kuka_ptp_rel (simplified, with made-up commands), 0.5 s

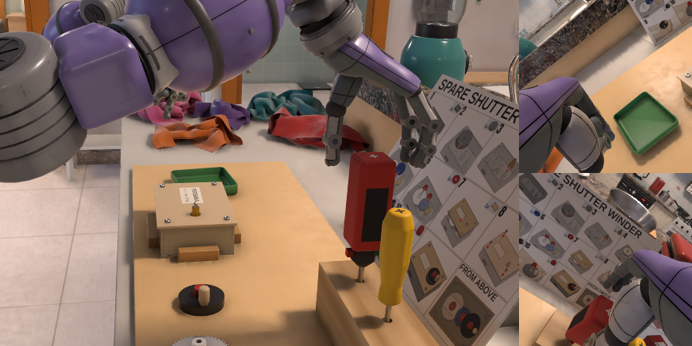R joints 120 45 -65 75 -115 80 -153, 672 -275 237, 0 0 -100, 100 0 0, 75, tips 15 3 125, 21 92 126, 4 95 125, -12 94 121. L joints 63 56 -12 131 53 -98 40, 474 268 150, 1 0 -100, -100 0 -1, 0, tips 21 -44 80, 17 -47 124, 6 -44 74, -10 -40 66. Torso joints 355. Base. Camera 414 -905 445, 19 92 -33, 98 -19 3

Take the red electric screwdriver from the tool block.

R: PTP_REL {A1 -4.05, A2 1.39, A3 -0.83, A4 2.26, A5 -1.36, A6 -3.96, A7 1.47}
R: GRIP(56.8)
R: SET_thumb({thumb_x -0.4, thumb_y 6.2, thumb_z 0.3})
R: SET_index({index_x -0.2, index_y -9.8, index_z 0.3})
R: SET_middle({middle_x 0.0, middle_y -10.0, middle_z -0.2})
R: SET_ring({ring_x 0.1, ring_y -6.7, ring_z 0.4})
